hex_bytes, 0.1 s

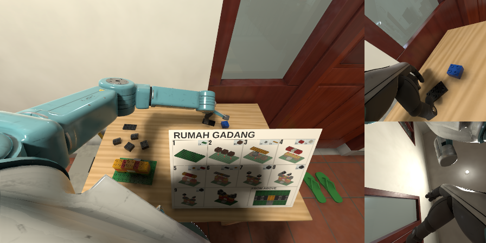R 355 156 69, 24 -38 89, -68 -72 -12, 96, tips 15 -12 123, 21 106 124, 4 106 125. L 130 547 460, 0 100 0, -33 0 -95, 26, tips 16 -18 107, 17 -75 108, 6 -43 74. Base. Head 29 52. Camera 585, 0 78 62, 100 0 0

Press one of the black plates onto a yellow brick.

8008008008008008000008008008008008008008008008007FF7FE880800800800B9E800800800800800800800800800800800800800800
